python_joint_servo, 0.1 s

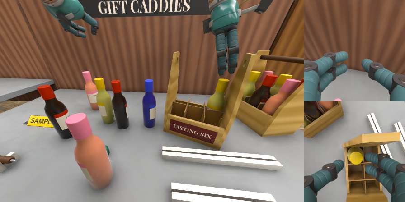R joints 109 47 -97 77 107 -95 -107, 508 -200 229, -15 -26 -95, -91 42 2, 34, tips 0 -26 146, 12 25 146, -12 25 147. L joints 91 71 -79 107 -149 60 -5, 659 262 332, 91 9 -41, 10 -99 0, 22, tips 0 20 145, 12 -19 147, -12 -19 146. Torso joints 481. Base. Head 2 29. Camera 199 3 283, 88 2 -48, 3 -100 0
right.servo_j([1.902, 0.821, -1.693, 1.341, 1.867, -1.658, -1.869])
right.gripper.move(0.034)
right.move_thumb(0.000, -0.026, 0.146)
right.move_index(0.012, 0.025, 0.146)
right.move_middle(-0.012, 0.025, 0.147)
left.servo_j([1.593, 1.239, -1.382, 1.869, -2.608, 1.054, -0.079])
left.gripper.move(0.022)
left.move_thumb(0.000, 0.020, 0.145)
left.move_index(0.012, -0.019, 0.147)
left.move_middle(-0.012, -0.019, 0.146)
torso.move(0.481)
base.move(0.000, 0.000, 0.000)
head.move(0.028, 0.500)

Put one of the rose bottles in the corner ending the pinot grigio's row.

right.servo_j([1.913, 0.820, -1.685, 1.330, 1.872, -1.677, -1.874])
head.move(0.026, 0.500)
